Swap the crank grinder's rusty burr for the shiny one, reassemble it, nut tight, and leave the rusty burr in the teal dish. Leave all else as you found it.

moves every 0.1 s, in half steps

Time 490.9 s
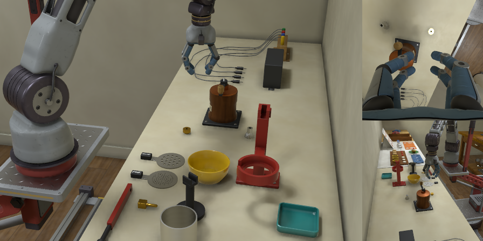C529 R517654613499600503400499501034t519475646i518525646m482525647r482475647e453545556

R591492565506524499500
R590508563506524499500
R584520560506522497500
R559542542506516497500
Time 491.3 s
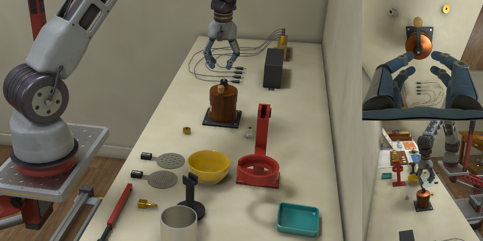C529 R533656625500600506401499516034t519475646i518525646m482525647r482475647e466556564

R532560524504510499500
R509560509
R503548504
R500534500
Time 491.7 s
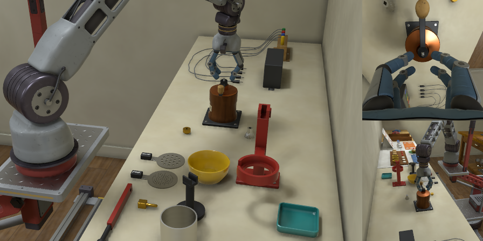C529 R537668628501600508402499520034t519475646i518525646m482525647r482475647e471563568

R500526498
R500514498
hold
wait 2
R500500500500498498500t500503500i500497500m500497500r500504500
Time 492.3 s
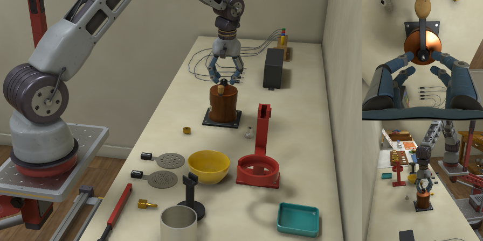C529 R537671628501600508402499520034t519475646i518525646m482525647r482475647e472564569

Rt500506500i500493500m500493500r500507500
R500500502500500500500t500509500i500490500m500490500r500510500
R500500502500504502500t500510500i500489500m500489500r500507500
Rt500507498i500488496m500488496r500512496
